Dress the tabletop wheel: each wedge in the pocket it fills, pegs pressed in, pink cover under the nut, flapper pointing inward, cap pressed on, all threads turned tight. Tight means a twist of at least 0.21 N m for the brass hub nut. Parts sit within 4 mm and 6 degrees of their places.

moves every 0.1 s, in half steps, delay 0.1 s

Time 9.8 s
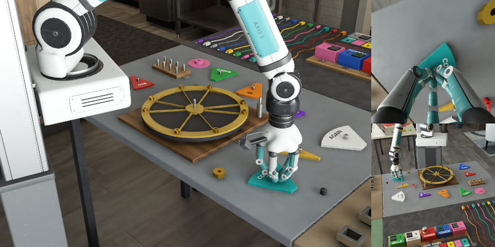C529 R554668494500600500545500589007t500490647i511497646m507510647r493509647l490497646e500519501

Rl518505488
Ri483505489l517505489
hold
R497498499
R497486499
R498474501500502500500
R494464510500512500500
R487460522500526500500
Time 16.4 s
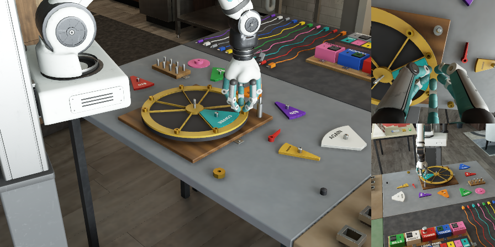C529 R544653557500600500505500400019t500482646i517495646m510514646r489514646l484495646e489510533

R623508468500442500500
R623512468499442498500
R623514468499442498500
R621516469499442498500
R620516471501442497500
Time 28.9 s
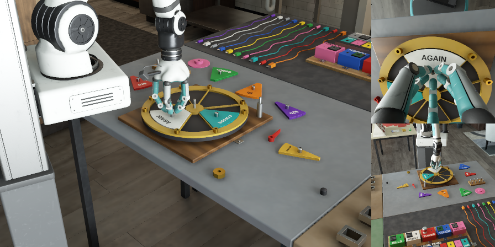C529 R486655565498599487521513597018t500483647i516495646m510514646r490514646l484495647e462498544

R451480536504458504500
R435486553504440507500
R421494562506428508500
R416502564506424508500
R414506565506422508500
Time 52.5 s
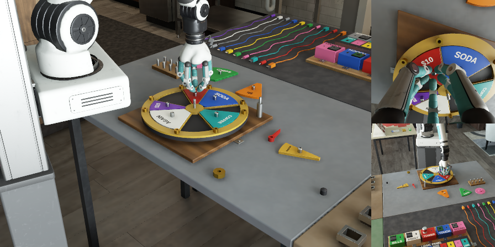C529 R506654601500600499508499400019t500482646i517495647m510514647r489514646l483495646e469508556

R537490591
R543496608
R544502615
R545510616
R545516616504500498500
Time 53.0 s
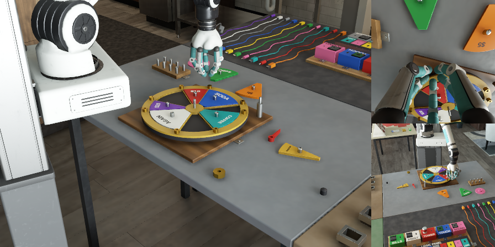C529 R517654631500600498508498400019t500482646i517495647m510514647r489514646l483495646e474523570

R541518609
R539518601
R534516586
R528516569
R517510543
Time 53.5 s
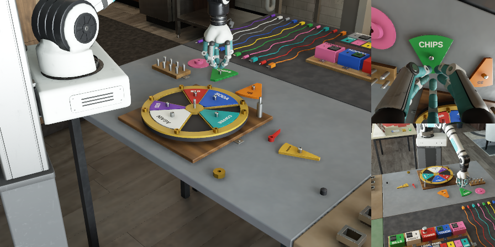C529 R528660657500600499508499400019t500483646i517495647m510514647r489514646l483495646e478549581

R506502517
hold
hold
R499500498
R499512498
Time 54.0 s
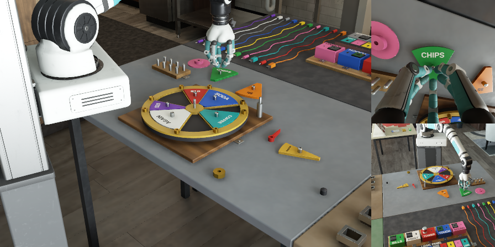C529 R528661659500600499508499400019t500482646i517495647m510514647r489514646l483495646e478552582

R501524497
R501528497
R501526497t500501500i498501500m499498500r501499500l501500500
R498520496t500504500i495502500m497496500r503497500l504501500
R498512496m497496500
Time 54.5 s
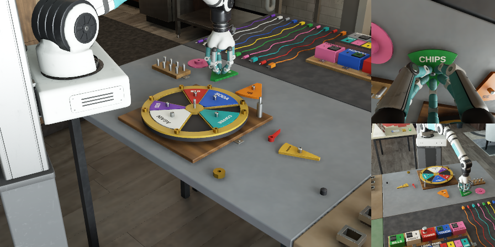C529 R529668659500600499508499400017t500484646i515495647m510513647r490514646l484495647e479557583

Rt500504500i494502499m497495499r503496500l505501500
Rt500505500i494501500m497495500r503496500l505501500
Rt500499500i499500500m497495500r503496500l500500499
Rt500501499i498500499m499499499r501499499l502500499
Rt500506497i491503495m495493495r504494496l509503495
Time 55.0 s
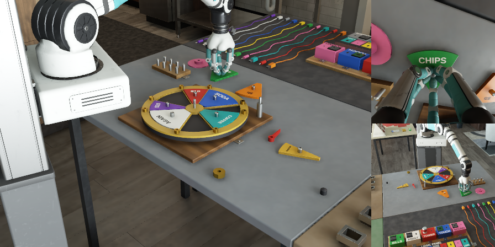C529 R529668659501600500508500400010t500485647i512496648m507509648r492510647l486495647e479558583

Rt500512494i485506490m492489491r508489491l516505491
R499498498t500514492i481507487m489485487r511485488l520507487
R498486496l519506488
R497470495501498502500l519505488
R492456484503492501500m490485489
R482452469503484501500
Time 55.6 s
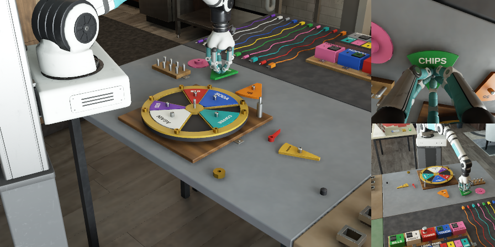C529 R528665659500600500510500400007t500488646i510497646m506509646r493509646l488497646e479552582

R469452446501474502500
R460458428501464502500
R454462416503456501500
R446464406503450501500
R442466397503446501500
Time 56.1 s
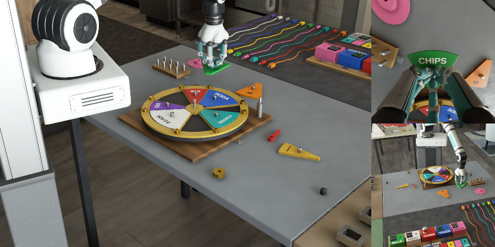C529 R518654642499600502540502408007t500488646i510497646m506509646r493510646l488497646e473525572

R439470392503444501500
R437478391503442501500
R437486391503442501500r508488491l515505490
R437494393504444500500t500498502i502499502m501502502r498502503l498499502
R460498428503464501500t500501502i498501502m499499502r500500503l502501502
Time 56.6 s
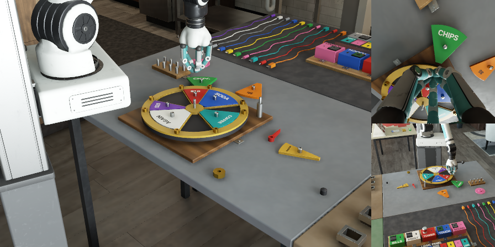C529 R502648613498600505581505442002t500490645i508497645m505507645r495507645l491497645e465505555

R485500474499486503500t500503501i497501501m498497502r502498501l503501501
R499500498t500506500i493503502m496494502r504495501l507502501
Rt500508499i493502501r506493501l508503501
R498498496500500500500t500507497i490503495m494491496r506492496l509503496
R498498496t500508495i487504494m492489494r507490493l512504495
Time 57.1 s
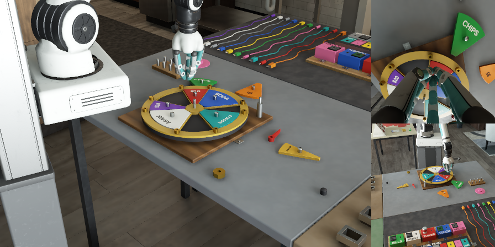C529 R498648607496600505587506452006t500489649i510497652m506509652r493509651l490497651e464504554

Rt500508496i488504495m493490495r507490495l511503496
Rt500508496m493490495r507490495l511504496
R503500505t500506497i491503496m494491496r506492496l509503496
R509502518496500502500t500500497i499501497m499497497r501498496l502501497
R521510541493500504500t500494498i508498497m505506498r496504496l493498497
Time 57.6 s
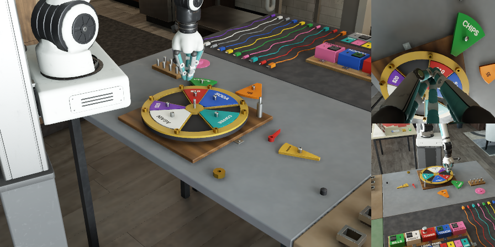C529 R499648608496600505587506452004t500489649i508497651m505508651r493509651l491497651e465505556

R533520566488498504500t500493498i510497496m507509498r495505496l491498496
R541528582485498505500i508498496m504505496l492498496
R543530590486500507500
R538530580487500506500m501501498
R530526561490498503500i501500500r500501500l499500500
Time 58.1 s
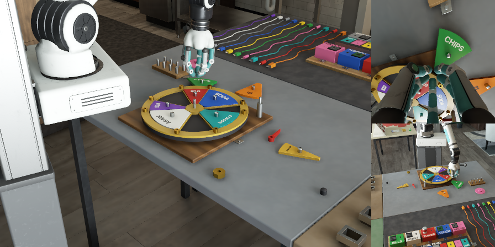C529 R508655628490599492587505452018t500482647i517495647m509513647r489513647l483495646e473526572

R518514536494498501500
R506504513
Rt500501500i499500500r501500500l501500500
hold
hold
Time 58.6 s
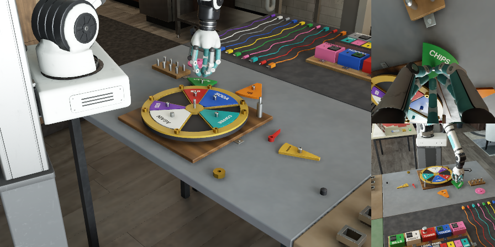C529 R512659635489599488588504452019t500482647i517495647m510514647r489514647l483495646e475532576

hold
R499502498
R499510498502502499500
R498516496
R497518495
R497520495
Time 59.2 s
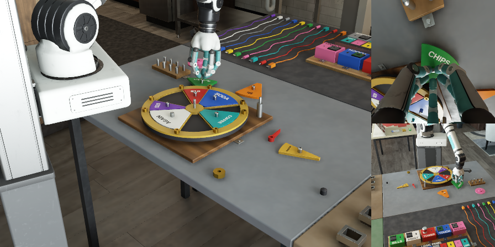C529 R512661635489599489587504452019t500483647i517495647m510514647r490514647l483495646e475534576

R497518495t500502500i498501500m499498500r502498500l501500500
R498512496t500505500i495502500m497496500r504496500l504501500
R498508496t500505500r504495500
Rt500505500i495502500m497495500r504495500l505501500
Ri494502500m497495500l505501500
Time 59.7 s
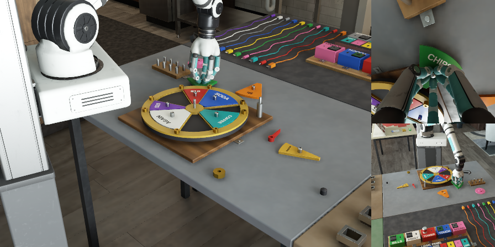C529 R511666634489599489587504452011t500487647i513496647m508511647r493511647l486496647e476536577

Rt500500499i499500499m499499499r500499499l505502500
Rt500502498i497501498m498498498r502497498l502501499
Rt500508496i491503494m494492494r507491494l507503495
Rt500512494i484505491m490486491r511485490l513505491
R496498497t500515492i479507487m488483488r513482487l518506488
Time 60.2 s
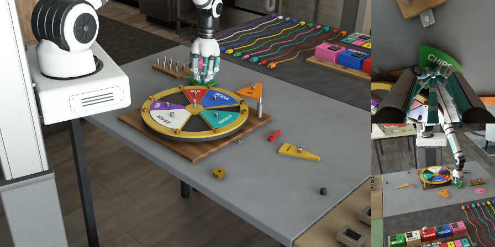C529 R511666634489599489587504452008t500488647i512496647m507510647r493509647l489496646e476536577

R496484497
R498468496i481506488
R500456496500498500500
R495452489500496500500
R485452470504486500500
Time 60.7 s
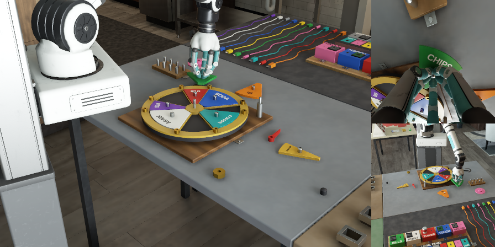C529 R511658634490599489588504453007t500488647i511496647m507509647r493509647l489496646e474530575

R474456448509474500500
R463462427513462500500
R456468412513454500500
R453476405513452500500
R451486406514452497500
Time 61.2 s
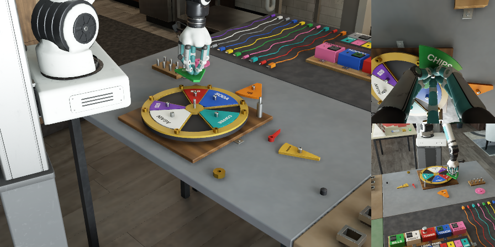C529 R501649614493600497599507487007t500488647i511496647m507509647r493509647l489496646e467510560

R452496408513452496500
R454504409512454496500
R462516425510462497500
R473526446507472496500
R486528471502486499500
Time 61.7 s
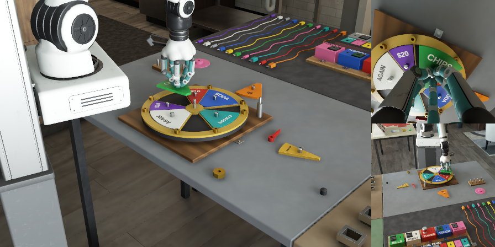C529 R490652594496600506597502525007t500488647i511496647m507509647r493509647l489496646e462501550

R495526489500496500500
R499516498
hold
hold
hold
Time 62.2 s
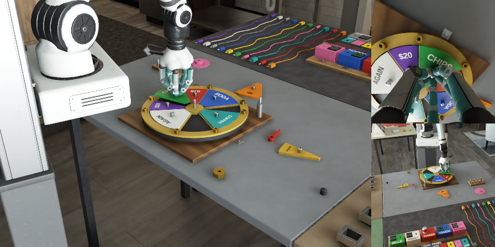C529 R489656593496600506596502527007t500488647i511496647m507509647r493509647l489496646e464503552

R499506498
R500516500501502497500
R503514496500502496500
R504506494t500511494i486505491m492488491r510487490l513504491
R503502492496500497500t500504498i495502497m497496497r504495497l505501497
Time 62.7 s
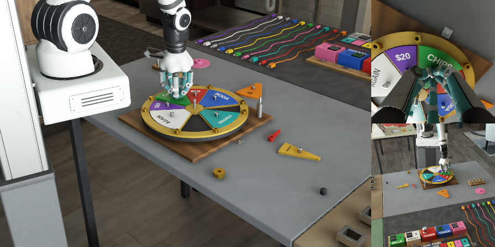C529 R490659593498600506596500526007t500488647i511496647m507509647r493509647l489496646e465504554

R502502495493500495500t500499500i501500500m500501500r500501500l499500500
R497502499492500493500
R496504500492500493500m500501500r499501500l499500500
R497500499t500499499i500500499
R499496498t500497499i503499499m502502499r498502499l497499499
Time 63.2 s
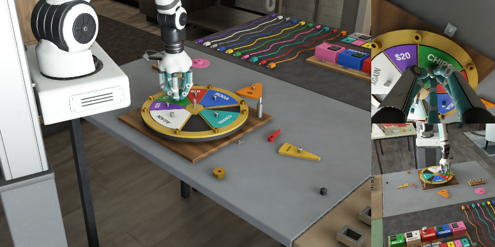C529 R490660593503600499596497526011t500486647i513496647m508511647r492511648l487496647e463505556

Rt500495499i505498499m503504499r496505499l495498499
Rt500496500r497504499l496499500
Rt500498500i502499500m502502500r498503500
Rl500500501
R499494498
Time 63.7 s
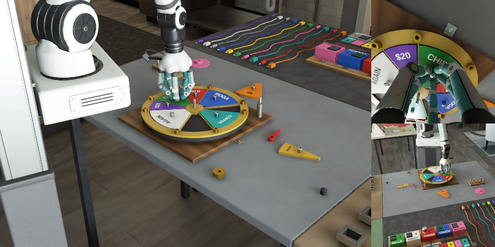C529 R490659593503600499596498526020t500482646i517494646m511514646r489515647l483494646e463505556

R499480498t500501500
R502468499r501500500
R513466504
R530470512500498500500
R558478527500496500500
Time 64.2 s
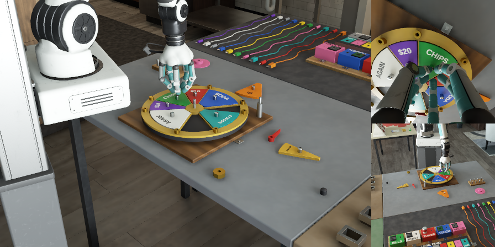C529 R493653594503600499596497527019t500483646i517494646m511514646r490515647l484495647e462502552

R582486539501496502500
R597496546501496502500
R603502549500494500500
R603508549500494500500
R603512549500496500500
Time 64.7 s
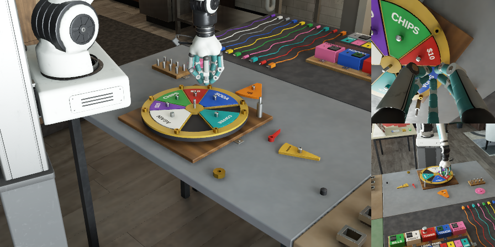C529 R519652607501600499595499532019t500483646i517494646m511514646r490515647l484495647e474512557

R603518549501496502500
R603520549503494501500
R603522549502494499500
R600520548502494499500
R580518540
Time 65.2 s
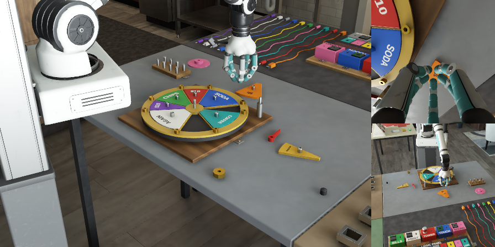C529 R547658621499600499593501536019t500483646i517494646m511514646r490515647l484495647e489534565

R558514527502498499500
R530506514
hold
R499496498
hold
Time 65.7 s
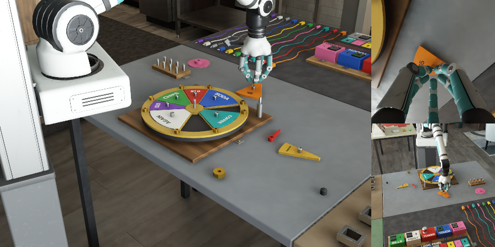C529 R555660625500600500593500537019t500483646i517494646m511514646r490515647l484495647e493542566

R499500498
R499510498
R499522498
R499528498
R497528499t500501500i499501500m499499500r501498500l502501500
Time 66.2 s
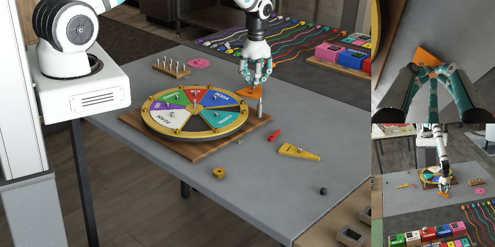C529 R556665625500600500593500537019t500483646i517494646m511514646r490515647l484495647e493545567

R499520498t500504500i496502500m497496500r503495500l505502500
R498512496
R498504496t500504500i495501500m497496500r503495500l505502500
Rt500504500i495501500m497496500r503495499l506502499
Rt500499500i497501500m498497500r500499499l501500499
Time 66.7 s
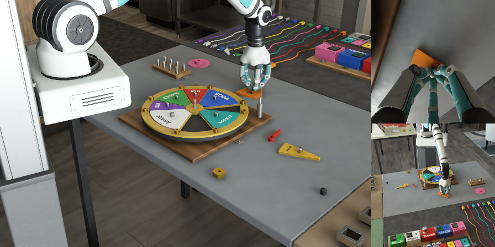C529 R555668625500600500593500537010t500487647i513496647m508511647r493510648l488496648e494547568

Rt500504497i493502496m496494496r505493495l508502495
Rt500509494i487504491m492489491r509488491l514505491
Rt500513492i483506487m489485487r512484487l519507487
R499496498m490486489r511485489
R499482498i484506489l518506488
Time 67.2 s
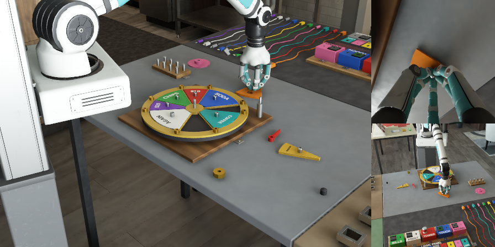C529 R555668625500600500593500537007t500488645i512496646m507509646r494509646l489497646e494547568

R497466495t500511494
R490454485500496500500
R479448468498494501500
R461444444498488501500
R445444422497484499500
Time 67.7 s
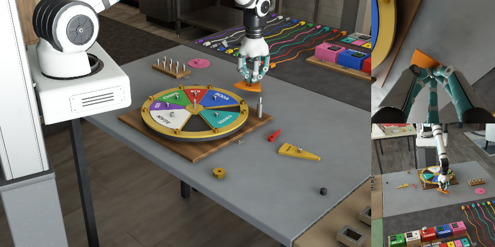C529 R551657619500600499591501542007t500488646i512496646m507509646r494509646l489497646e490533563

R434452408496482500500
R431460402496480502500
R430470401496480502500
R430476401495480503500
R430486401495478503500
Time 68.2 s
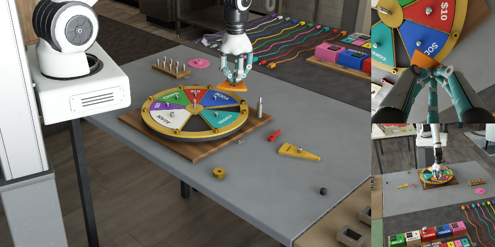C529 R532647593500600497582502558007t500488646i512496646m507509646r494509646l489497646e479510550

R430492401496478502500
R430498401496480502500
R431504402495480503500
R431512402495480503500r510485489l518505489
R433518406496480502500
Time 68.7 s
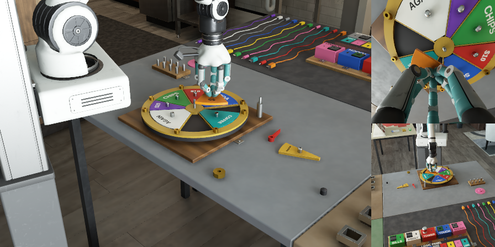C529 R513648567500600493568505573007t500488646i512496646m507509646r494509646l489496646e470499538

R445522422496484502500
R461526444496490502500
R478526469498494501500
R492522488
R499512498
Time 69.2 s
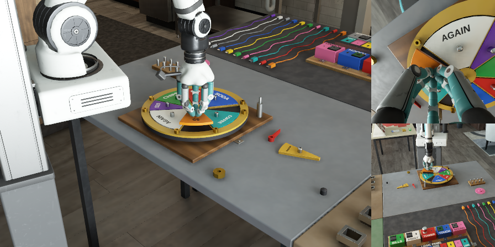C529 R504655554499600492561507579007t500488646i512496646m507509646r494509646l489496646e471499537

hold
hold
hold
R501500497499504498500
R501504497498508496500
R501508497
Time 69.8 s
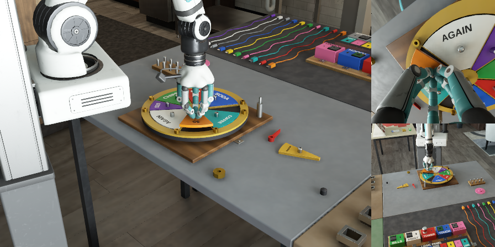C529 R504656554500600491563507577007t500488646i512496646m507509646r494509646l489496646e472500538

R499512498
R500508500
R499504503502502499500t500509495i488504492m492490492r507489492l514504491
R497504504506502499500t500503499i496501498m497497498r502496498l505501498
R498504501509500500500t500499500i501500500m500501500r500501500l499500500
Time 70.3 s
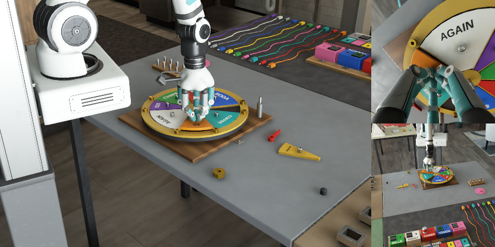C529 R504658555501600492565506576007t500488646i512496646m507509646r494509646l489496646e473501539

R498504496510500502500
R499502494512500501500t500499499m500500499r500500499
Ri500500499m500500499r500500499l500500499
R500496496t500497499i502499499m502502499r498502499l498499499
R499496498
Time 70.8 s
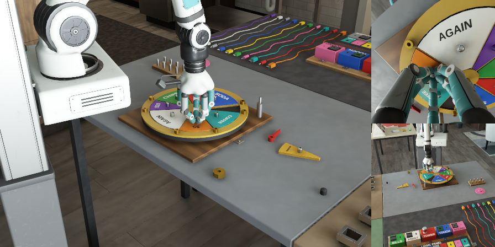C529 R504659555500600499565500576011t500485646i514496646m508511646r493511646l487496647e474501537

Rt500498500i502499500l498499500
Rt500500501m501502501r498502501l497499501
Rt500500501i501500501
R499496498r499502501
R499482498i501500501l499500500
R500468496t500499500m500501500
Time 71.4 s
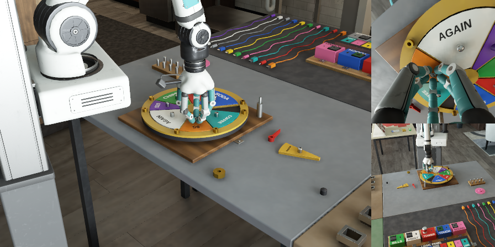C529 R504659555500600499565501576017t500483646i516495646m510513646r490514647l484494647e473500536

R513470489
R532478484
R564486472
R589494460
R606502452500502500500
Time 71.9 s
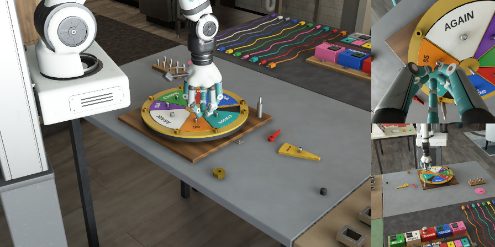C529 R514653551500600499565500576019t500482646i517495647m510514646r490514647l484495647e475499530

R612506451
R612510451
R611512449500502500500
R611514449
R612516451
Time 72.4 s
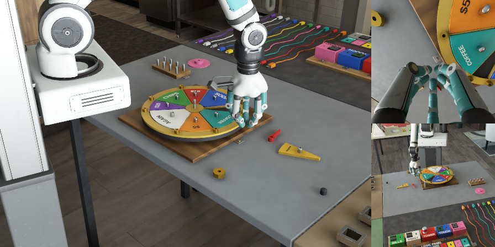C529 R545655537499600500566501575019t500482646i517495647m510514646r490514647l484495647e491510523

R612516451
R608514453501502497500
R588512461
R562510471
R531504487
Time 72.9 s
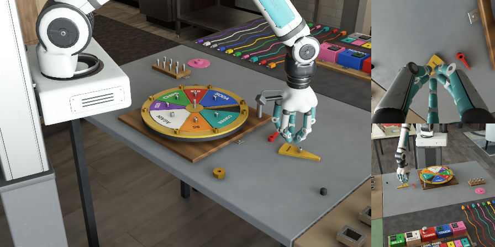C529 R573660525499600500567500574019t500482646i517495647m510514646r490514647l484495647e504523517

hold
hold
R497498499
R499500498
R498512501
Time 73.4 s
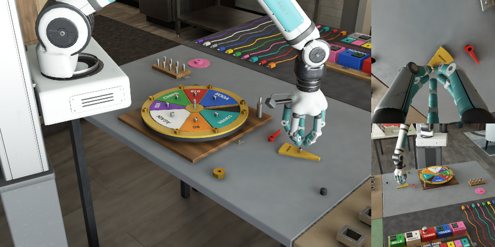C529 R575660524500600500567500574019t500482646i517495647m510514646r490514647l484495647e505524517

R496524502
R498530501
R500528500t500501500i498501500m499499500r501498500l502501500
R497522499t500504500i495502500m497496500r503496500l505502500
R497510499
